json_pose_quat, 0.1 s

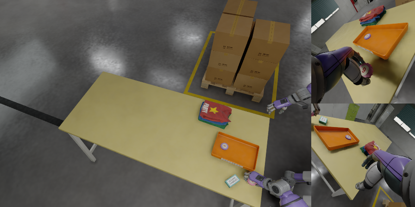R 421 -307 173, 0 0 -100, 94 34 0, 59, tips 15 10 125, 21 84 125, 4 84 126, -13 84 122. L 486 210 77, 0 0 -100, -89 46 0, 51, tips 15 -14 125, 21 -81 126, 4 -80 126, -12 -75 122. Base. Camera 852 757 1432, 27 -53 -80, -92 -38 -5
{"right": {"position": [0.421, -0.307, 0.173], "rotation": [0.001, -0.573, -0.820, 0.001], "gripper": 0.059, "thumb": [0.015, 0.010, 0.125], "index": [0.021, 0.084, 0.125], "middle": [0.004, 0.084, 0.126], "ring": [-0.013, 0.084, 0.122]}, "left": {"position": [0.486, 0.210, 0.077], "rotation": [0.001, -0.519, 0.855, 0.000], "gripper": 0.051, "thumb": [0.015, -0.014, 0.125], "index": [0.021, -0.081, 0.126], "middle": [0.004, -0.080, 0.126], "ring": [-0.012, -0.075, 0.122]}, "base": [0.000, 0.000, 0.000]}

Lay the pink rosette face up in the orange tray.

{"left": {"position": [0.491, 0.188, 0.085], "rotation": [0.001, -0.530, 0.848, 0.000], "gripper": 0.049, "thumb": [0.015, -0.015, 0.125], "index": [0.021, -0.079, 0.126], "middle": [0.004, -0.079, 0.125], "ring": [-0.012, -0.076, 0.122]}}
